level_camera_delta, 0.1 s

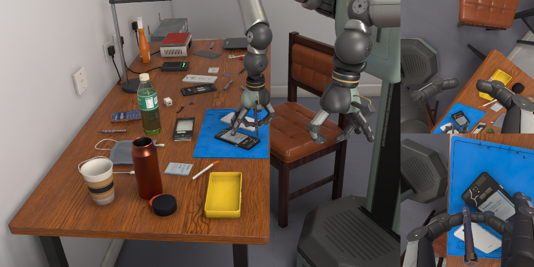R 131 710 1271, 0 100 6, -100 0 -7, 5, tips 0 -13 129, 23 81 144, 0 10 131, -23 81 144. L 266 553 884, -17 98 -8, -91 -18 -37, 26, tips 0 23 129, 23 -102 129, 0 -21 131, -23 -102 129. Base. Camera 770, -4 49 87, 100 8 0

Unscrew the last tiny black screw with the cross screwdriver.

R500494500500504500495t500521483i500501500m500467467r500501500 L500500500500500500501t500501500i500500500m500500500 B500500500
